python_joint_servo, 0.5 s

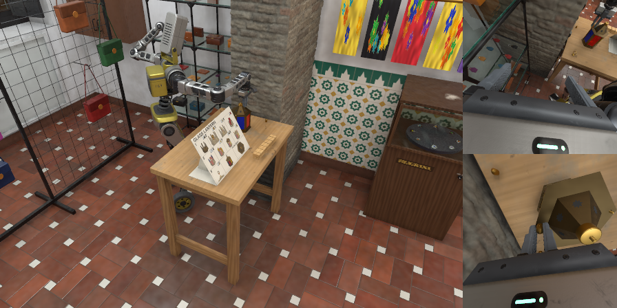R joints 89 57 -85 93 -91 94 86, 473 -306 150, 0 0 -100, -76 -65 0, 14. L joints 94 132 -39 131 -35 81 -21, 205 335 406, 66 -41 -63, -58 -81 -9, 110. Torso joints 427. Base. Camera -317 -2187 1223, 28 76 -59, 94 -35 -1
right.servo_j([1.547, 0.992, -1.479, 1.631, -1.583, 1.644, 1.500])
right.gripper.move(0.014)
left.servo_j([1.645, 2.311, -0.675, 2.285, -0.604, 1.420, -0.367])
left.gripper.move(0.110)
torso.move(0.427)
base.move(0.000, 0.000, 0.000)

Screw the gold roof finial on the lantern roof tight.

right.servo_j([1.554, 0.996, -1.485, 1.635, -1.579, 1.639, 2.557])
right.gripper.move(0.000)
left.servo_j([1.644, 2.311, -0.674, 2.285, -0.604, 1.421, -0.367])
